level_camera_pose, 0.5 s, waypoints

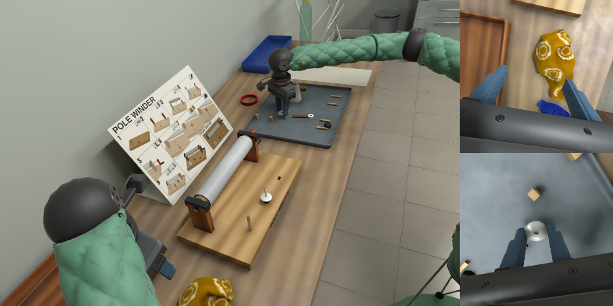R 114 695 1078, -1 100 0, -53 0 85, 31. L -208 474 308, 2 96 28, 87 12 -47, 82. Base. Camera 732, -9 63 77, 99 13 0
R529674519499600500447500585031 L448619327502596528587512453082 B500500500

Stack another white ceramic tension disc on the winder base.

R519656475499600500447500584021
